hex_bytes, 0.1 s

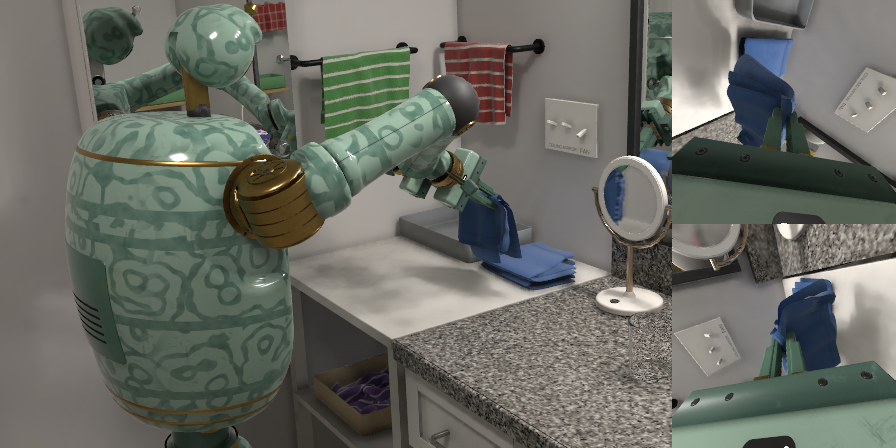R 280 445 1629, 71 58 41, -50 82 -28, 8. L 231 445 1720, 81 56 17, 51 -81 28, 8. Base. Camera 1508, -2 28 96, 100 7 0

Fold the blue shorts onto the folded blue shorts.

800800800800800800F5E800800800800800800F528778027FF
